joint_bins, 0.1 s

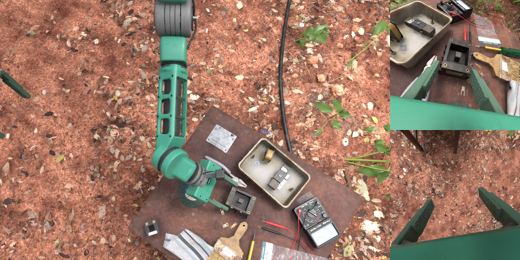R joints 14 -62 34 147 141 135 -117, 215 -240 295, 24 14 -96, 82 -55 12, 104. L joints -19 -2 19 59 -32 -75 -72, 538 238 38, 52 59 -62, 75 -66 0, 68. Torso joints 36. Base. Camera 597 112 943, -31 9 -95, 29 96 0

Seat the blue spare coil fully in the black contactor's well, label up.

128 128 128 128 128 128 128 255 126 124 132 134 132 123 125 127 128 128 128 128
